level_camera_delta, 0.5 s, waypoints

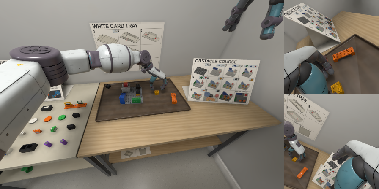R 310 38 346, 0 100 0, 3 0 100, 119, tips 21 -14 152, 30 130 154, 6 130 155. L 117 437 575, 0 100 -1, -100 0 -8, 52, tips 22 -22 153, 30 -94 155, 6 -94 155. Base. Head 2 41. Camera 505, 0 66 75, 100 0 0

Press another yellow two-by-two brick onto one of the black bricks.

R499500500t500500500 L501514501501500500501t500500500m500501500 B500501500
